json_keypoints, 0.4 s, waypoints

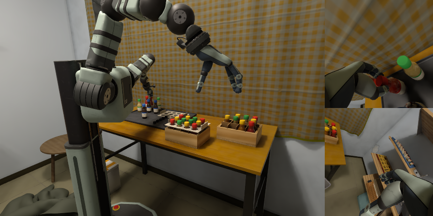R 470 -305 379, 0 0 -100, 100 0 0, 81, tips 13 -10 103, 18 89 104, 3 90 105, -11 90 102. L 94 801 114, 1 0 -100, -13 -99 0, 21, tips 13 -23 104, 20 -57 105, 5 -56 105, -8 -34 51. Base. Camera 377 -825 472, -11 96 -27, 99 10 -4
{"right": {"points": [470.4, -305.2, 499.3, 419.8, -305.4, 379.5, 520.4, -305.5, 379.2], "thumb": [12.5, -10.3, 103.3], "index": [17.8, 89.0, 104.3], "middle": [3.3, 89.6, 105.3], "ring": [-10.6, 89.9, 102.2]}, "left": {"points": [93.2, 801.4, 234.1, 91.3, 781.2, 114.1, 96.7, 821.5, 114.2], "thumb": [13.2, -23.3, 103.9], "index": [19.7, -56.7, 104.7], "middle": [5.5, -56.3, 105.1], "ring": [-8.3, -34.0, 51.1]}, "base": [0.0, 0.0, 0.000]}

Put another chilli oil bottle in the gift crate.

{"right": {"points": [470.1, -305.8, 499.3, 419.7, -305.8, 379.4, 520.3, -305.8, 379.3]}, "left": {"points": [100.8, 794.8, 303.0, 99.3, 782.5, 183.0, 102.9, 808.1, 183.1], "thumb": [13.9, -34.4, 100.7], "index": [18.9, -51.7, 103.3], "middle": [5.0, -50.9, 103.2], "ring": [-8.3, -33.9, 49.5]}, "base": [0.2, -0.5, 0.000]}
